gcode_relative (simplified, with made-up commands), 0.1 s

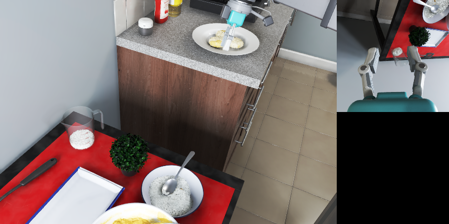R -172 -643 341, 34 -8 -94, 88 37 29, 40. Camera 639 -465 766, -70 -29 -65, -44 90 7

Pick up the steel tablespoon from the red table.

G91 G1 X8.7 Y0.8 Z2.8 A2.7 B-2.5 C-6.7 S39.8
